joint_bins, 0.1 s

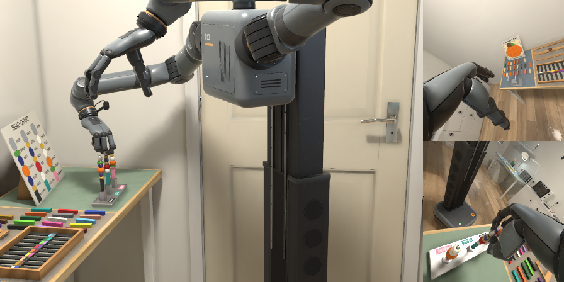R joints -6 65 -1 94 104 -95 -101, 366 -440 153, -4 5 -100, -23 97 6, 3, tips 17 32 107, 25 58 109, 6 44 65, -13 42 57. L joints 77 118 -64 128 -87 56 -143, 464 273 471, 6 -1 -100, -100 0 -6, 96, tips 17 13 122, 29 -106 123, 6 -107 125, -18 -107 121. Torso joints 804. Base. Camera 723 1416 639, -36 -90 -23, -93 38 -2

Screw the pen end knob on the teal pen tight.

107 124 144 140 125 155 159 0 128 128 128 128 128 128 128 128 128 128 128 128 128 128 128 128 128 128 128 255 128 128 128 128 128 128 128 128 128 128 128 128 128 128 128 128
